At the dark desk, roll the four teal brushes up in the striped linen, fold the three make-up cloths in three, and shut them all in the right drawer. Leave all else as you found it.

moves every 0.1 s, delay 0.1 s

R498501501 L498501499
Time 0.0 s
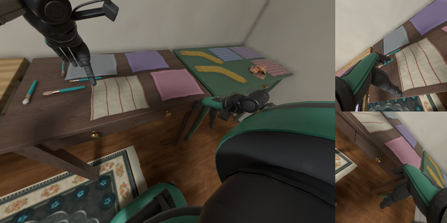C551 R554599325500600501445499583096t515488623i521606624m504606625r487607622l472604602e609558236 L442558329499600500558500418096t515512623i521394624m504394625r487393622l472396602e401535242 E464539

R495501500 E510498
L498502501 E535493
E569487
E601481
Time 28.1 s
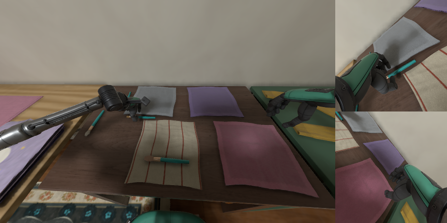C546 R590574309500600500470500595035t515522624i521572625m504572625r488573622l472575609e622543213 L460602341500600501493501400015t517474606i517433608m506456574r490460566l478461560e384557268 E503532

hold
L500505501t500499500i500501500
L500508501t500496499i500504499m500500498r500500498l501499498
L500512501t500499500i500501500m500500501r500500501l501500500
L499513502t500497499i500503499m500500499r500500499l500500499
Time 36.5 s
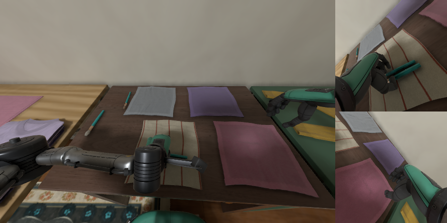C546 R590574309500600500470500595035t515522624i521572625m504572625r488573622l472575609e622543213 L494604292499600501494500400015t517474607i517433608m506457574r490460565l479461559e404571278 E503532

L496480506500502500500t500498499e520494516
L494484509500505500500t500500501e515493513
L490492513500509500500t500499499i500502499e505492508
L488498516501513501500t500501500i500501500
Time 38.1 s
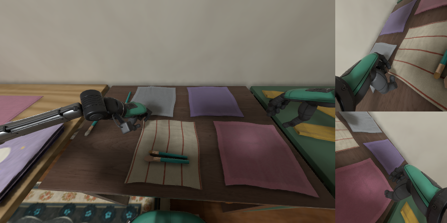C546 R590574309500600500470500595035t515522624i521572625m504572625r488573622l472575609e622543213 L468595324497600508434504425012t517472606i518434608m506456574r490460566l478460559e376549260 E503532

L471502537502516502500e504494509
L471502537502516501500
L472503537501517501500
L473502538501517501500
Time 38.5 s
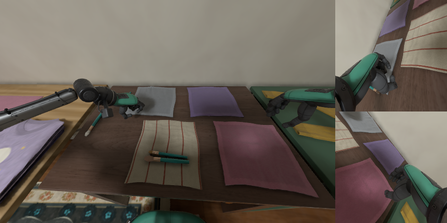C546 R590574309500600500470500595035t515522624i521572625m504572625r488573622l472575609e622543213 L457595338497599511419504441012t517472606i518434608m506456574r490460566l478460559e377548261 E503532

L474502537501516502500
L474502537502516502500
L476502537502516502500
L478503537502516502500
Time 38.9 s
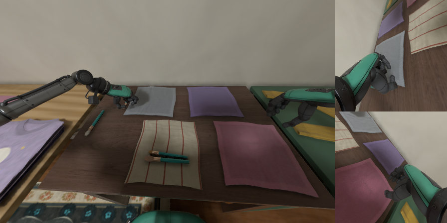C546 R590574309500600500470500595035t515522624i521572625m504572625r488573622l472575609e622543213 L447595353499599513408504461012t517472606i518434608m506456574r490460566l478460559e382550268 E503532

L480502536502515502500
L482502536502515502500
L484502535502515503500
L487504535502514503500
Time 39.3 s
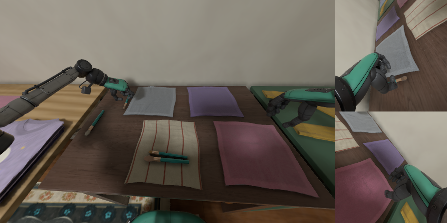C546 R590574309500600500470500595035t515522624i521572625m504572625r488573622l472575609e622543213 L439595366500599516402503482012t517472606i518434608m506456574r490460566l478460559e393552279 E503532

L490509532501510502500
L492515528501506501500
L493519523
L494519519501500502500
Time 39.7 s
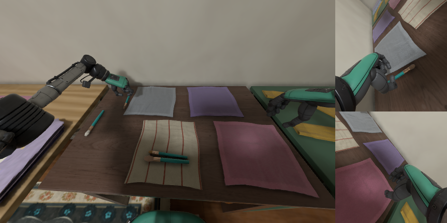C546 R590574308500600500470500595035t515522624i521572625m504572625r488573622l472575609e622543213 L437597376501598518400502498012t517472606i518434608m506456574r490460566l478460559e411548291 E503532

L494514516
L494509513501499501500
hold
hold
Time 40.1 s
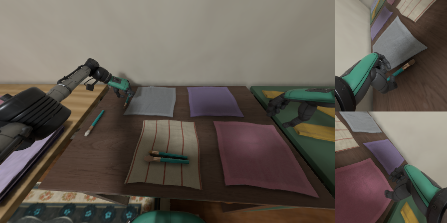C546 R590574308500600500470500595035t515522624i521572625m504572625r488573622l472575609e622543213 L436601378500598519400500498012t517472606i518434608m506456574r490460566l478460559e418547294 E503532

hold
hold
hold
L496503512
hold
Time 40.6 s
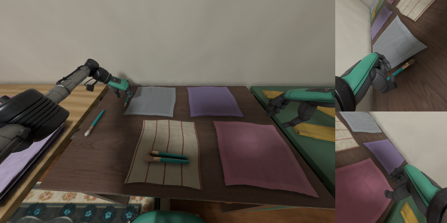C546 R590574309500600500470500595035t515522624i521572625m504572625r488573622l472575609e622543213 L436602378500598520400500498012t517472606i518434608m506456574r490460566l478460559e417548294 E503532

hold
L497503512
hold
hold
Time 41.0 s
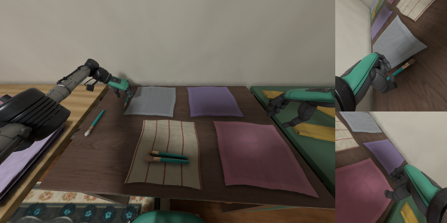C546 R590574309500600500470500595035t515522624i521572625m504572625r488573622l472575609e622543213 L436602378500598520400500498012t517472606i518434608m506456574r490460566l478460559e418547294 E503532

L496506512
L496509511500499500500
L497512509
L525497514503510499500
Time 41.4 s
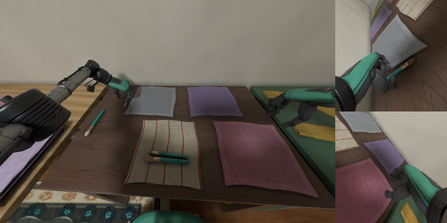C546 R590574309500600500470500595035t515522624i521572625m504572625r488573622l472575609e622543213 L436603378500598520400500497012t517472606i518434608m506456574r490460566l478460559e418548294 E503532

L497521508499500500500
L516494516503507499500
L477530506497494501500e479510491
L488517508499495500500e472508489
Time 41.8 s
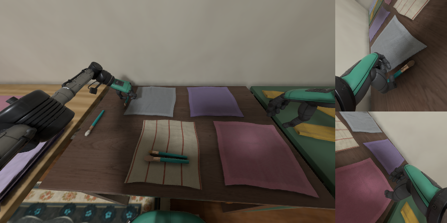C546 R590574309500600500470500595035t515522624i521572625m504572625r488573622l472575609e622543213 L443602379503597524400502506011t517471605i518434608m506456574r490460566l478460559e420549294 E503532

L506487514502506499500e491493499
L498509510499501499500e487503495
L515493516502506500500
L476531504496492502500
